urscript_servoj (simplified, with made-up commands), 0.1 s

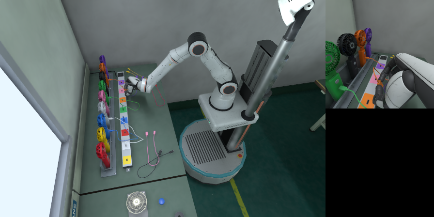R joints 14 32 109 97 -44 5, 702 -296 86, 55 -16 -82, -12 -99 11, 2, tips 24 50 154, 26 82 156, 9 64 89, -14 61 80, -32 59 72. Torso joints 479. Base. Camera 669 787 1137, -15 -62 -77, -97 24 -1
servoj([0.2436, 0.5651, 1.8937, 1.6934, -0.7641, 0.0807])
rq_move(252)
set_thumb([0.024, 0.050, 0.154])
set_index([0.026, 0.082, 0.156])
set_middle([0.009, 0.064, 0.089])
set_ring([-0.014, 0.061, 0.080])
set_little([-0.032, 0.059, 0.072])
set_torso([0.479])
set_base([0.000, 0.000, 0.0000])

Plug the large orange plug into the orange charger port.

servoj([0.2409, 0.5670, 1.9401, 1.4854, -0.7547, 0.3479])
rq_move(255)
set_thumb([0.026, 0.063, 0.148])
set_index([0.028, 0.070, 0.150])
set_ring([-0.014, 0.062, 0.079])
set_little([-0.031, 0.059, 0.072])
